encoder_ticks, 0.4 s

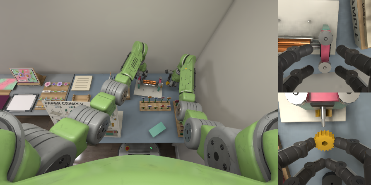R joints 10 24 9 66 147 122 138, 579 -246 93, 2 16 -99, 99 -16 0, 24, tips 18 -19 146, 18 20 146, -18 6 145, -18 -5 146. L joints -21 39 17 37 143 113 64, 618 -4 139, 0 0 -100, 16 99 0, 34, tips 19 25 146, 18 -25 146, -18 -25 146, -18 25 147. Torso joints 802. Base. Head 0 62. Camera 100 -1 850, 47 0 -88, 0 -100 0
2162,2322,2146,2799,3720,3440,3619,24,18,-19,146,18,20,146,-18,6,145,-18,-5,146,1814,2489,2244,2466,3672,3339,2776,34,19,25,146,18,-25,146,-18,-25,146,-18,25,147,802,0,0,2048,2048,2753

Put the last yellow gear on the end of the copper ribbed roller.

2162,2324,2141,2796,3726,3430,3629,10,18,-14,144,18,13,144,-18,-1,142,-18,2,143,1814,2489,2245,2466,3672,3339,2776,34,19,25,147,18,-25,146,-18,-25,146,-18,25,147,802,0,0,2048,2048,2753
